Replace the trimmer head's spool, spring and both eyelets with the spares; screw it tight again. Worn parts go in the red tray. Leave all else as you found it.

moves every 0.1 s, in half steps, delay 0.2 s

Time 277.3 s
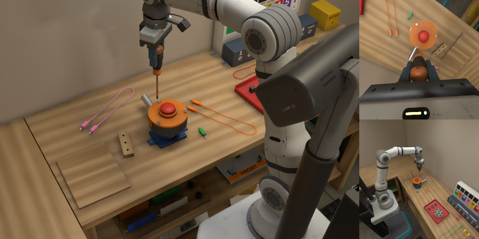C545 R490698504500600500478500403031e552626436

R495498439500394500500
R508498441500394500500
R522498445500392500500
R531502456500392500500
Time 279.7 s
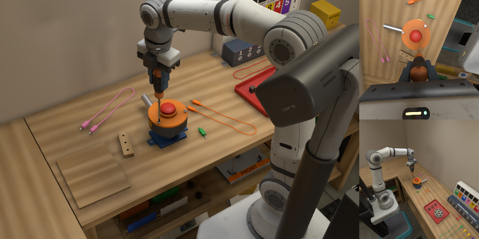C545 R493702483500600500564500423031e561621424

R499506502499620502500
R499506502499620502500
R500504500500620500500
R500504500500620500500
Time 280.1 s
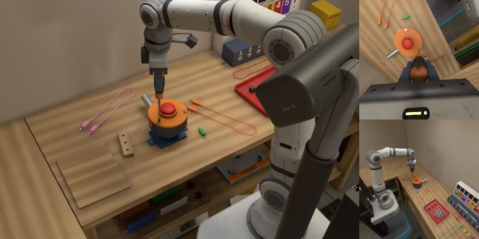C545 R493702483500600500482500402031e561622424

R500504500499618502500
R499504502499618502500
R499504502500620500500
R499504502500620500500
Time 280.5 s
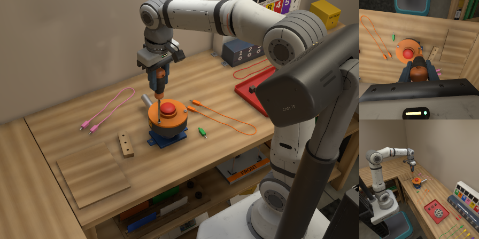C545 R493702483500600500414500450031e561622424

R500504500501620503500
R500504500501620503500
R500504500502620501500
R499504502500618500500
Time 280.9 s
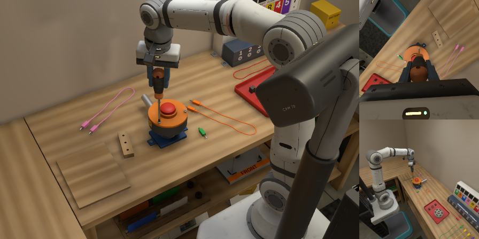C545 R494702483500600500406500534031e561622424

R499504502501618503500
R500504500501616503500
R500504500502606501500
R499504502500566500500
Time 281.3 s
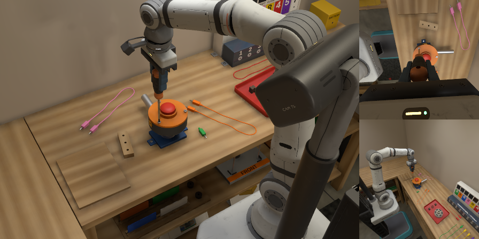C545 R494702483500600500464500593031e561622424

R499504502
R500504500502504501500
hold
hold
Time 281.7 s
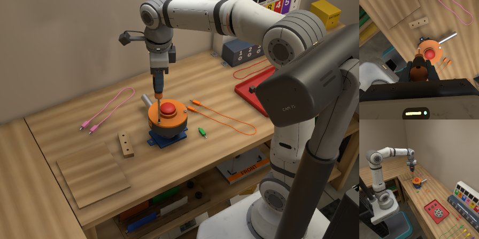C545 R494702483500600500492500600031e561621424

R499498502
R499494502500494500500
R499490502500456500500
R499492502502414501500
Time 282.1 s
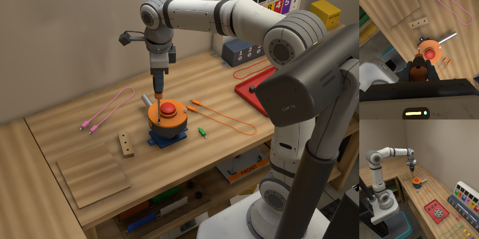C545 R493702483500600500491500600031e561622424

R500496500502392501500
R500498500501386498500
R500498500501382498500
R499500502501382498500
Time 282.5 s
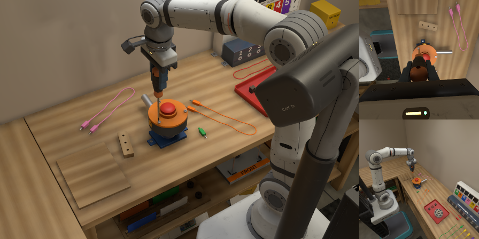C545 R493701483500600500428500569031e562621424

R500500500498382499500
R500500500498382499500
R500500500500382500500
R498498499501382498500
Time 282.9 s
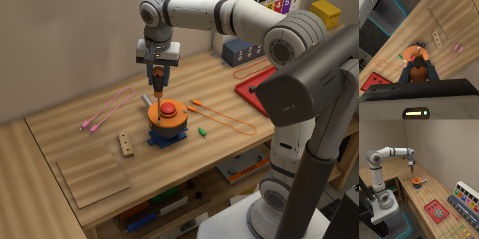C545 R493701483500600500402500479031e561621424

R498498499501380498500
R498500499500380500500
R501500498500382500500
R503498499501382498500
